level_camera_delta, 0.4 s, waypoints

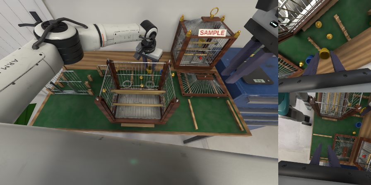R 294 247 224, 0 100 0, 3 0 100, 23. L 69 458 483, 13 97 21, -86 0 52, 43. Base. Head 7 57. Camera 1350, 0 84 54, 100 0 0

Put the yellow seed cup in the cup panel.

R500500500 L497344455499491501497 B500500500 E500500
